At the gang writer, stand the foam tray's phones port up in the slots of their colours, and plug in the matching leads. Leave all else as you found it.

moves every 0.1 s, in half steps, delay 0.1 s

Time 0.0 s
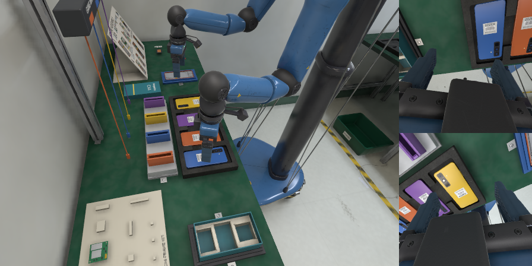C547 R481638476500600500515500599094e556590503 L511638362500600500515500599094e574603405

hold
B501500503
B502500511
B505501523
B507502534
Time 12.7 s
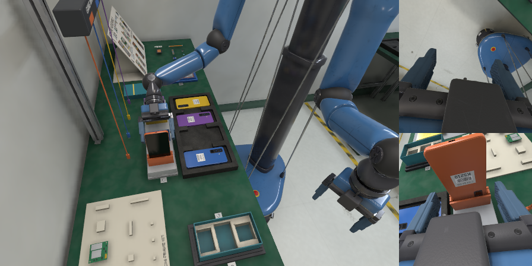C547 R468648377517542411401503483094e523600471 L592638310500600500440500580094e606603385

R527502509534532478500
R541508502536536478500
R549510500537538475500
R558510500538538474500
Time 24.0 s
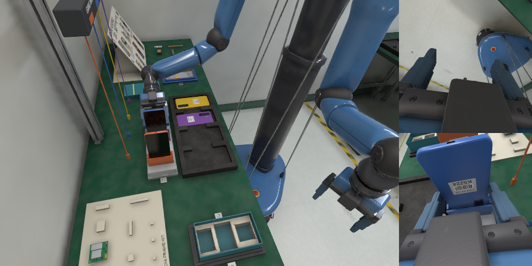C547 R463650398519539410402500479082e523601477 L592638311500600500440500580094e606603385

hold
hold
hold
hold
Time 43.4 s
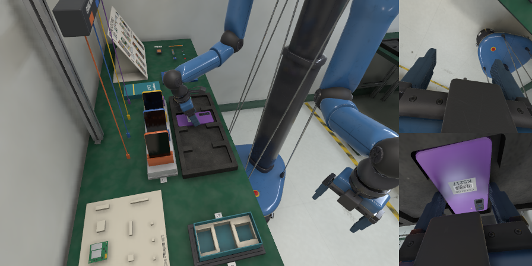C547 R501673434537592508478501598077e538604481 L592638310500600500440500580094e606603385

R493458508477480516500
R487454509471474519500
R481452512468474521500
R476452514466472522500
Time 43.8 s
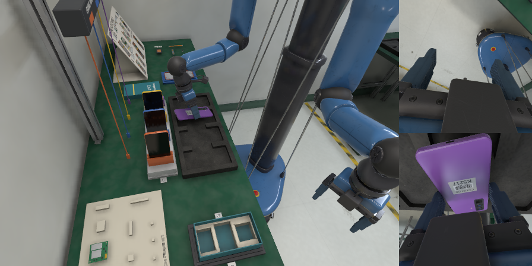C547 R499664435527596496463514592077e546604487 L592638310500600500440500580094e606603385

R471452517466472522500
R465450520466472522500
R462450522466472522500
R459452521467472523500
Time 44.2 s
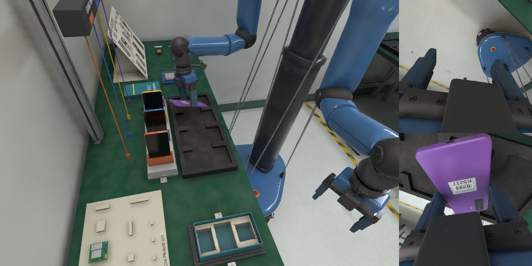C547 R492653439514596475441528576077e555603491 L592638311500600500440500580094e606603385

R455454522469472522500
R454454523469470522500
R449458523466470522500
R448462522466472522500
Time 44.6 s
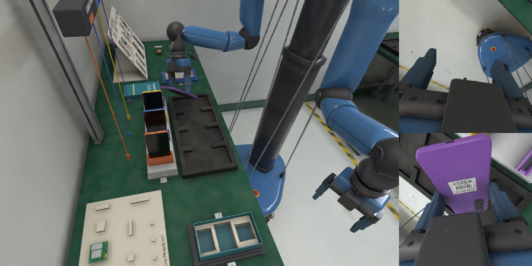C547 R484644443506589455424533556077e556603488 L592638311500600500440500580094e606603385

R447468520466472522500
R447474520467472523500
R448480517467472523500
R449484514466472522500
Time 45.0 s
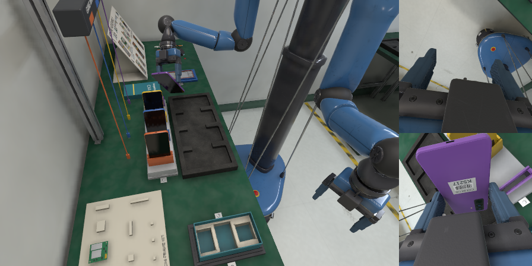C547 R472636448505575434409530528077e547604485 L592638310500600500440500580094e606603385

R450494512466472522500
R451502509469472522500
R456510506469474522500
R461516502470476520500
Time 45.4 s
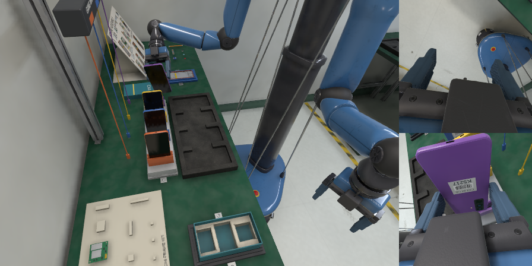C547 R459634451511555417401515497077e532603487 L592638311500600500440500580094e606603385

R469516500476480514500
R480512501486486512500
R491506500492494506500
hold
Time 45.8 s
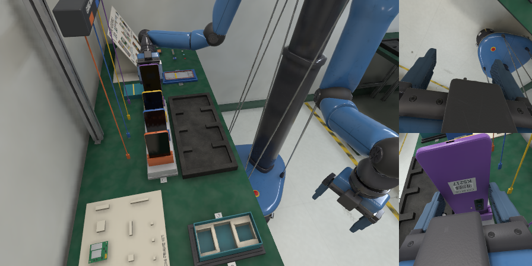C547 R452637452519540410402501480077e519601490 L591638311500600500440500580094e606603385

hold
hold
hold
R501504502
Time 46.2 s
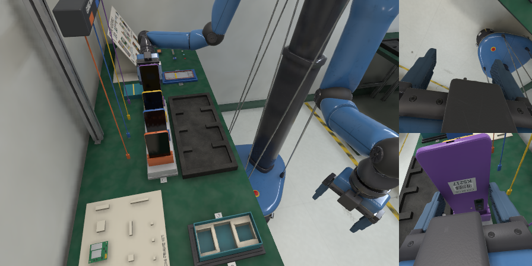C547 R452638451519539410402500480077e518600490 L592638310500600500440500580094e606603385

R501510502
R501514502
R501516502
R500522500
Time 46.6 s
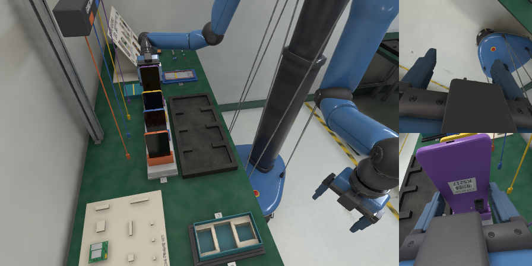C547 R452640452519539410402500480077e518600490 L592638311500600500440500580094e606603385

R500530500
R500534500
R500534500
R501526502
